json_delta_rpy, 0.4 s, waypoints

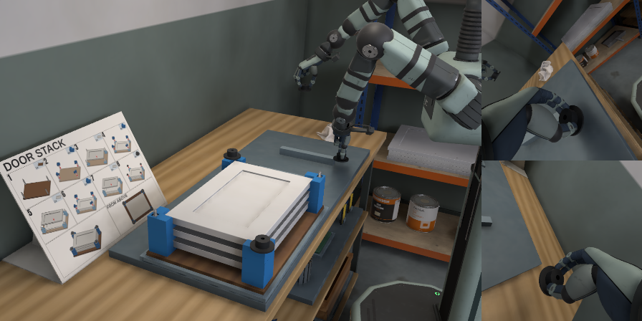R 520 -377 220, 1 0 -100, 99 12 1, 25, tips 12 21 104, 20 59 105, 5 59 104, -8 36 47. L 364 -46 81, 0 0 -100, 0 100 0, 24, tips 13 -22 104, 20 -57 105, 5 -59 105, -8 -34 50. Base. Camera 440 1503 716, 16 -90 -41, -98 -18 3

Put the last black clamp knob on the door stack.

{"right": {"position": {"x": 0.5, "y": 0.0, "z": -0.3}, "grip": 0.13, "thumb": {"thumb_x": 1.6, "thumb_y": 12.9, "thumb_z": -3.2}, "index": {"index_x": -0.8, "index_y": -6.1, "index_z": -1.3}, "middle": {"middle_x": -0.2, "middle_y": -6.5, "middle_z": -1.5}, "ring": {"ring_x": 0.0, "ring_y": -0.4, "ring_z": 0.3}}, "left": {"position": {"x": 0.8, "y": 0.1, "z": 1.4}, "rotation": {"roll": 0.0, "pitch": 0.1, "yaw": 0.0}, "grip": 0.11, "thumb": {"thumb_x": 0.0, "thumb_y": -12.6, "thumb_z": -2.8}, "index": {"index_x": -1.6, "index_y": 5.9, "index_z": -1.0}, "middle": {"middle_x": 0.1, "middle_y": 7.0, "middle_z": -1.5}, "ring": {"ring_x": 0.0, "ring_y": -1.0, "ring_z": -1.8}}, "base": {"forward": 0.0, "left": 0.1, "turn_left": 0.0}}
